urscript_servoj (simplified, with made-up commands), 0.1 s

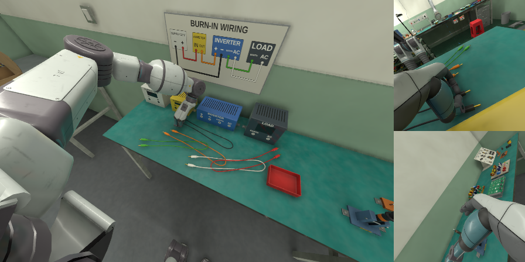R joints -7 9 70 144 71 -58 70, 361 -540 302, 87 45 -19, 43 -89 -13, 119, tips 21 -14 152, 30 130 154, 6 130 155. L joints 112 44 -118 81 -75 92 35, 662 374 3, 8 15 -99, 100 -4 7, 0, tips 25 -45 133, 27 -71 136, 9 -54 86. Torso joints 469. Base. Head 26 51. Camera 191 33 624, 57 28 -77, 44 -90 0
right: servoj([-0.1145, 0.1644, 1.2209, 2.5157, 1.2332, -1.0182, 1.2148])
right: rq_move(0)
right: set_thumb([0.021, -0.014, 0.152])
right: set_index([0.030, 0.130, 0.154])
right: set_middle([0.006, 0.130, 0.155])
left: servoj([1.9516, 0.7657, -2.0527, 1.4181, -1.3062, 1.6130, 0.6113])
left: rq_move(255)
left: set_thumb([0.025, -0.045, 0.133])
left: set_index([0.027, -0.071, 0.136])
left: set_middle([0.009, -0.054, 0.086])
set_torso([0.469])
set_base([0.000, 0.000, 0.0000])
set_head([0.4527, 0.8857])

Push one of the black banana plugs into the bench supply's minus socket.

left: servoj([1.9544, 0.7675, -2.0519, 1.4210, -1.3055, 1.6154, 0.6125])
left: rq_move(254)
left: set_thumb([0.028, -0.067, 0.120])
left: set_index([0.032, -0.050, 0.122])
left: set_middle([0.009, -0.054, 0.083])
set_base([0.000, 0.000, -0.0002])
